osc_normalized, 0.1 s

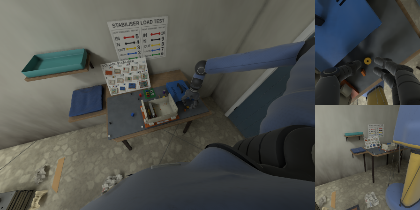R 582 -455 841, -1 0 -100, -71 -70 1, 34, tips 0 -29 177, 15 28 178, -15 27 178. Base. Head -17 53. Camera 126 -31 1580, 58 -18 -80, -30 -96 0

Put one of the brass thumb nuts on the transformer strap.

[0.007, 0.001, -0.003, 0.000, 0.000, 0.000, 0.55, 0.000, 0.000, 0.000, 0.000, 0.000, 0.000, 0.000, 0.000, 0.000, 0.000, 0.000, 0.000, 0.000, 0.000]
